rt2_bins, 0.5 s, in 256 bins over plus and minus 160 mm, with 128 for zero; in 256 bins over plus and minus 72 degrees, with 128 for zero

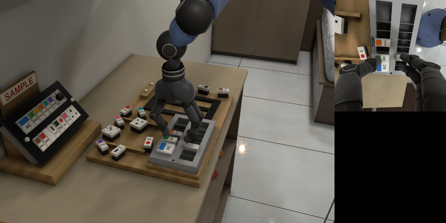R 712 75 112, -6 1 -100, -99 16 6, 46, tips 0 -34 176, 15 35 178, -15 34 178. Base. Camera 587 876 697, 16 -83 -54, -98 -18 -1

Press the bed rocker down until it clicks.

0 118 129 121 128 131 128 175 128 128 128 128 128 128 128 128 128 128 128 128
